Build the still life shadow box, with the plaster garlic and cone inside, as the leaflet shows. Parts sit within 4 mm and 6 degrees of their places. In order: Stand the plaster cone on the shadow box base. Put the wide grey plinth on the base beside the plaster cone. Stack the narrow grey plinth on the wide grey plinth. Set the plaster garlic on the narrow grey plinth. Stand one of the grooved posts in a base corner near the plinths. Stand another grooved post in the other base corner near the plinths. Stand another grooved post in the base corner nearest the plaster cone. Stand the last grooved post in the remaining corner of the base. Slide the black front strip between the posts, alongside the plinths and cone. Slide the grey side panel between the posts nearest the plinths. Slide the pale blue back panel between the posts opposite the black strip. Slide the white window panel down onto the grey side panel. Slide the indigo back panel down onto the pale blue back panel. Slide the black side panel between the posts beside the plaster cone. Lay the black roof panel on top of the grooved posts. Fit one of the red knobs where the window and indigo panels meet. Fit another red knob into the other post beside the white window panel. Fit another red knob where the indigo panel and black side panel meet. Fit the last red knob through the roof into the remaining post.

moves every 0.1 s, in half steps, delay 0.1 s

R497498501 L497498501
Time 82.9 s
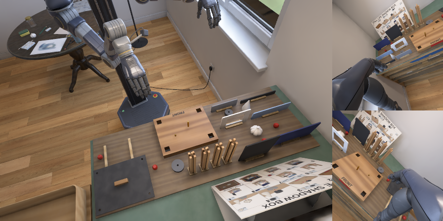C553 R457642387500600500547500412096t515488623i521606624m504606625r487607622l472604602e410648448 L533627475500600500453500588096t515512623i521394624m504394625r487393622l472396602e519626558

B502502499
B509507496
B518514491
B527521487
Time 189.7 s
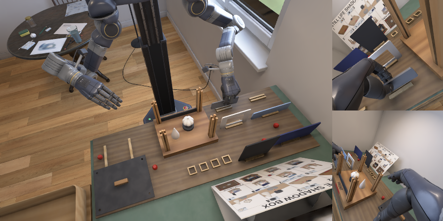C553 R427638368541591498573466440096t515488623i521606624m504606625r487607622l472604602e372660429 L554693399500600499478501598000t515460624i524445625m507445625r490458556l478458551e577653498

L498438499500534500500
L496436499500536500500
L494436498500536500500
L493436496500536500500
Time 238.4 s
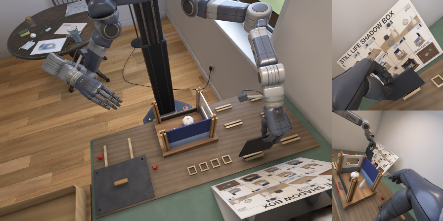C553 R427639368541591498573466440096t515488623i521606624m504606625r487607622l472604602e372660430 L574663330501600500480500598001t515462624i524447625m506447625r490460559l479460553e579607433

L469396511499536502500e500466500
L458400514499536502500e497470497
L446406517500536500500r499499499l500499499e493468496
L435416521500536500500e492468498
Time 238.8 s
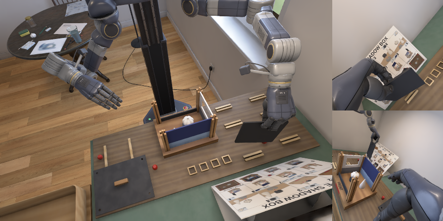C553 R427638368541591498573466440096t515488623i521606624m504606625r487607622l472604602e372660430 L566640332501600499507500600001t515462624i524447625m506447625r490459557l479459552e580599435

L423424526502534501500
L414434527502534501500r500498499
L407446527499536502500
L403456528499536502500
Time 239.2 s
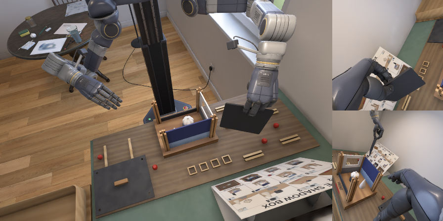C553 R427638368541591498573466440096t515488623i521606624m504606625r487607622l472604602e372660430 L549625337501600500534500594001t515462624i524447625m506447625r490458556l478459551e578592434

L400466531502536501500e480486483
L397472533502536501500e477486480
L397476533500534500500e476494476
L397480532500534500500e473498473
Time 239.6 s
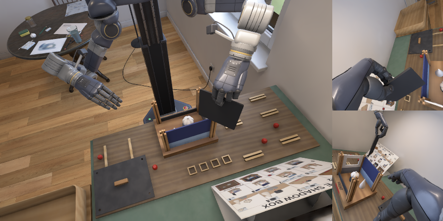C553 R427638368541591498573466440096t515488623i521606624m504606625r487607622l472604602e372660429 L527618343501600500558500581001t515462624i524447625m506447625r490457556l478459551e574590431

L397484532500536500500e467496471
L395484532499536502500e462498467
L395484532501536503500e456498465
L397486532502536501500e451498463
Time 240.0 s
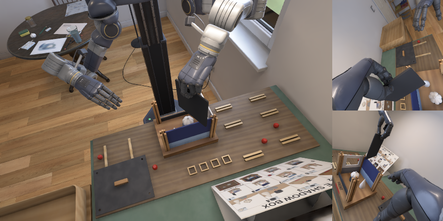C553 R427638368541591498573466440096t515488623i521606624m504606625r487607622l472604602e372660430 L503614349500600500578500563001t515462624i524447625m506447625r490457556l478459551e568589425

L397486532500534500500e445498462
L398492531499534502500e446502466
L402502532499534502500e445508468
L423518526500528500500e452514472
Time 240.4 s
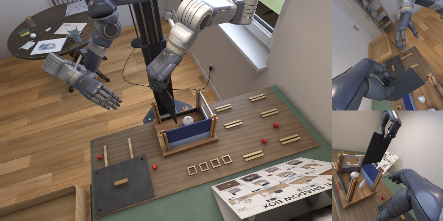C553 R427638368541591498573466440096t515488623i521606624m504606625r487607622l472604602e372660430 L480613356500600500592500540001t515462624i524447625m506447625r490457556l478459551e557588417

L455534515500520500500e474520483
L482532509499512502500e492524491
L498516506499506502500e497516495
Le500504500
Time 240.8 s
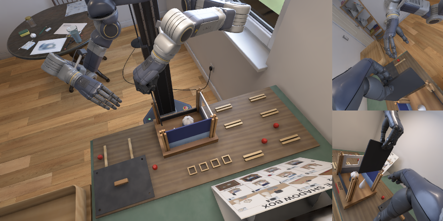C553 R427639368541591498573466440096t515488623i521606624m504606625r487607622l472604602e372660430 L471619358500600500596500527001t515462624i524447625m506447625r490457556l478459551e550592413

hold
hold
L501504504497500503500
L501514503494502505500
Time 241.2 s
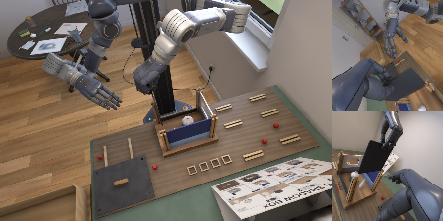C553 R427639368541591498573466440096t515488623i521606624m504606625r487607622l472604602e372660430 L471619358500600499596501527001t515462624i524447625m506447625r490457556l478459551e550592413

L503522503495502503500
L503524503
L501516503
hold
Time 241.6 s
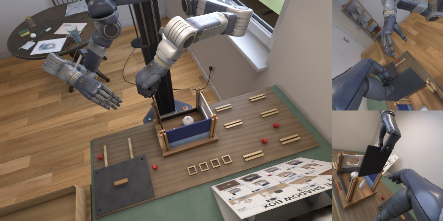C553 R427639368541591498573466440096t515488623i521606624m504606625r487607622l472604602e372660430 L471624358498600497597503526001t515462624i524447625m506447625r490457556l478459551e553596414

hold
hold
hold
hold
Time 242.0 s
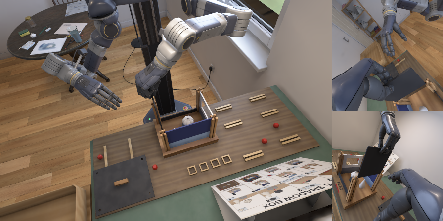C553 R427639368541591498573466440096t515488623i521606624m504606625r487607622l472604602e372660430 L471624358498600497597503526001t515462624i524447625m506447625r490457556l478459551e553596414

L503500503
L503504503499502502500
L503508505
L501512504
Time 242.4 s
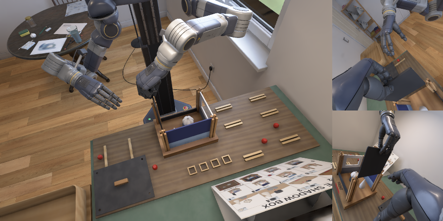C553 R427639368541591498573466440096t515488623i521606624m504606625r487607622l472604602e372660430 L471625358497600497597503525001t515462624i524447625m506447625r490457556l478459551e553597414

L501514503
L501514503
L503508503
L503502505
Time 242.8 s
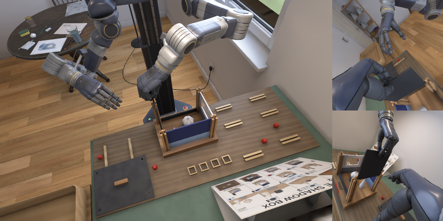C553 R427639368541591498573466440096t515488623i521606624m504606625r487607622l472604602e372660430 L471628358497600497597504525001t515462624i524447625m506447625r490457556l478459551e553599414

Lt500489496i499505498m499507496
L501498503
hold
L501502503
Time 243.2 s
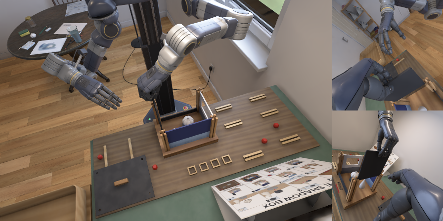C553 R427639368541591498573466440096t515488623i521606624m504606625r487607622l472604602e372660430 L471628358497600497597504525000t515462624i524447625m506447625r490457556l478459551e554599414

L501524503
L501546503e506518502
L503558503
L503560503
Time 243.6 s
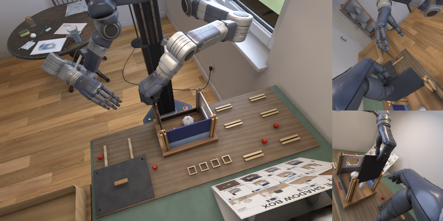C553 R427639368541591498573466440096t515488623i521606624m504606625r487607622l472604602e372660429 L471635358497600497597503525000t515462624i524447625m506447625r490457556l478459551e554602414

L501562504
L501562504
L501562503e501532503
L501562503e499530502
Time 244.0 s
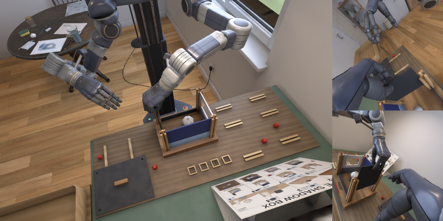C553 R427638368541591498573466440096t515488623i521606624m504606625r487607622l472604602e372660429 L471649358497600497597504525000t515462624i524447625m506447625r490457556l478459551e556610414

L501562503500498500500e497530501
L501558503e501528504
L501544503e499526504
L503530503e497520501
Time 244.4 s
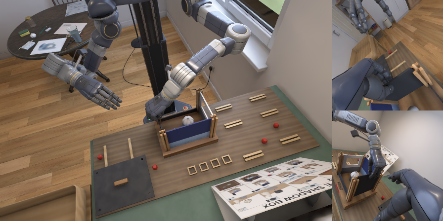C553 R427639368541591498573466440096t515488623i521606624m504606625r487607622l472604602e372660430 L471663358497600497597503526000t515462624i524447625m506447625r490457556l478459551e556616415

L501514503
hold
hold
hold
R502512482501506504500t500508501i500492501m500492500r500492500l500494503 L501498503t500494498i500502499m500503498
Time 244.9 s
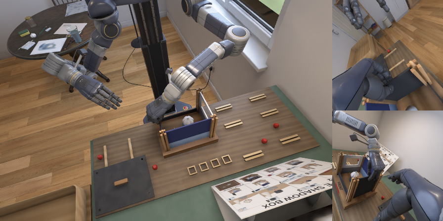C553 R427638368541591498573466440096t515488623i521606624m504606625r487607622l472604602e372660429 L471666358497600497597503526000t514462624i524447625m506447625r490457556l478459551e556618416

R501530458501510509500t500512501i500488501m500488500r500488500l500491505 L501496503t500501500i500500501m500501500
R500546441505514512500t500512501i500487501m500488500r500488500 Lt500502500i500498500m500499500
R500558433505516512500t500512500i500489500m500488500r500488500l501494503 L501492503t500503500i500497500m500497500
R501564431504518514500t500512500i500488500m500488500r500488500l501492503e507498483 L503468503t500503500i500496500m500496500
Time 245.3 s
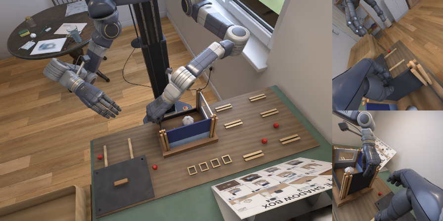C553 R427645359536593498570471435081t515499624i521594625m504596625r488596622l472597606e373660427 L471665358497600497597503526003t514464624i524446626m506446625r490457556l478459551e556618416

R501566431504520514500t500513500i500489500m500488500r500488500l501490502e508496482 L506440506t500506500i500492500m500491500r500501502l500501502
R499566430503520516500t500512500i500489500m500488500r500488500l500489501e510494476 L520422515t500504500i500493500r500503503l501503503
R500566429503518516500t500511500i500488500m500488500r500488500l500488500 L540416525499498502500r500502506l500502505
R502566427503518516500t500510500i500489500m500489500r500489500l500488500 L566430536500488506500t501501500r500501504l500501503
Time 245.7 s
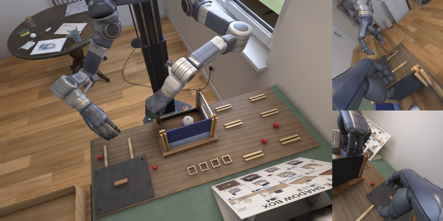C553 R426660343526597498563481425053t515513624i521580626m504581625r488581622l473585609e375659423 L473654359497600497597503526016t514469624i524439625m506439625r490458558l478460553e558613416

R502566427504520514500t500508500i500494500m500495500r500495500l500494500 L587452544499476510500i500499500r500500503l500500502e586492565
R501564429504520514500t500502500i500497500m500496500r500497500l500495500 L597470552500472513500r500500502l501500502e590502581
R500564429503518516500t500499500m500499500 L598480554500472513500m500499500r500500502e584510592
R500566427503518516500t500504499i500496499m500497499 L596488554500472515500r500500502e575520601
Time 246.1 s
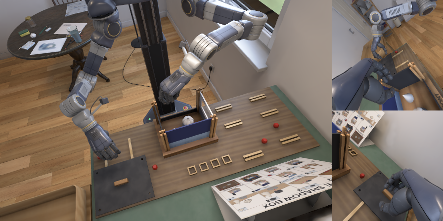C553 R426675327515599499554491416033t515523624i521570626m504572625r488572622l473575609e378657415 L490643368491599495591510540019t515470624i524437625m506437625r490460562l478461556e575610429

R498566426504520514500t500502500i500500499m500499500r500499500l500499500 L596492554500472513500r500500502l500500502e564526608
R497564430502520513500t500505499i500498499m500498499 L597492552500472513500r500500502e552528613
R499562437502518513500t500499500i500502500m500500501 L597494552500472513500r500500502e539532615
R500550454501512511500 L596494554502472513500l500500501e528534618
